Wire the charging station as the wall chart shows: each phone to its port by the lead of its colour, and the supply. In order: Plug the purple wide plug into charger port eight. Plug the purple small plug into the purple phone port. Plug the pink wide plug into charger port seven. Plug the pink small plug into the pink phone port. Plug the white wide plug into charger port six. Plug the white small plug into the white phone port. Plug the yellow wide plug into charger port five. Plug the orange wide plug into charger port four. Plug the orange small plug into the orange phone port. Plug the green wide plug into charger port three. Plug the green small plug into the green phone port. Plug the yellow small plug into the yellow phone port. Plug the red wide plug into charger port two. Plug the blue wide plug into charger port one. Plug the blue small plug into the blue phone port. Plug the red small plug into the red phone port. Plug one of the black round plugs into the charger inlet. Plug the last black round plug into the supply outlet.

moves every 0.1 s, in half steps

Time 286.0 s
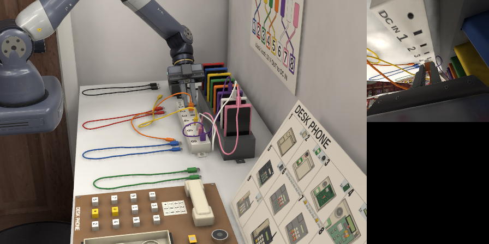C526 R509669612515571431598497518015e450562633

R498498496
hold
R498498498
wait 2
R500498496
R502498492
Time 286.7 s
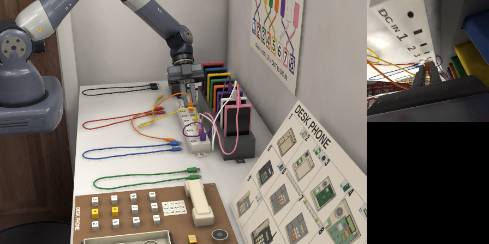C526 R509669611515571431598497518015e450561633

R503500488
R503500488
R503500488
R504500490
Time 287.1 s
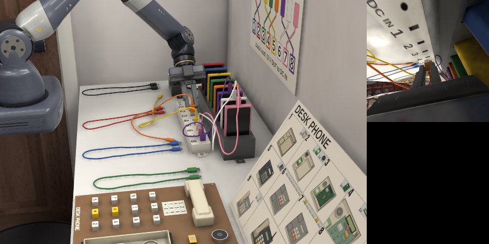C526 R510669609515571431598497518015e451562632

R504500490500498500500
R504500490
R502500490
R502502490
